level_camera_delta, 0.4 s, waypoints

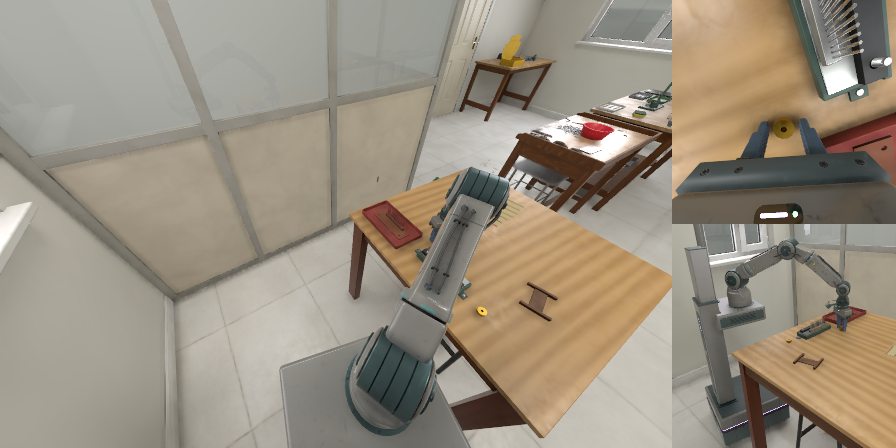R 435 726 626, -1 100 -1, -98 -1 -18, 44. Base. Camera 1514, 0 71 70, 100 0 0

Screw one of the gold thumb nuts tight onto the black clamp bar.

R500502500500501500460 B500500500
